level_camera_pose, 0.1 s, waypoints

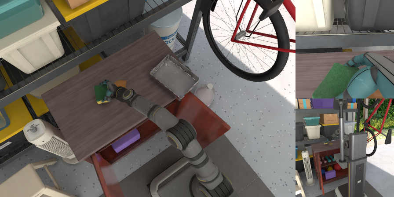R -226 1112 464, -69 72 -12, -17 1 99, 77, tips 13 -7 104, 18 83 105, 4 84 105. Camera 1863, 0 93 36, 100 0 0
R443778366431572488483501599077t500500500i500500500m500500500

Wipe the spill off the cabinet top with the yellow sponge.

R446779372431572499499501600062t500504501i500499500m500498500
